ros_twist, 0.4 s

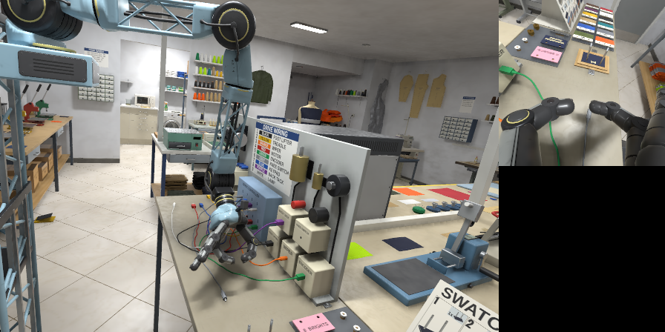R 548 -339 106, 1 -76 -65, -98 -13 13, 23, tips 0 -24 158, 30 125 157, 0 22 160, -30 123 159. Base. Camera 230 -982 565, 43 87 -24, 90 -41 11

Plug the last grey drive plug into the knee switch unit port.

twist: {linear: {x: -0.065, y: 0.029, z: -0.082}, angular: {x: -0.04, y: 0.04, z: -0.64}}
gripper: {position: 0.023}
thumb: {thumb_x: 0.000, thumb_y: 0.000, thumb_z: 0.000}
index: {index_x: 0.000, index_y: 0.000, index_z: 0.000}
middle: {middle_x: 0.000, middle_y: 0.000, middle_z: 0.000}
ring: {ring_x: 0.000, ring_y: 0.000, ring_z: 0.000}
cmd_vel: {linear: {x: 0.000, y: 0.000}, angular: {z: 0.000}}
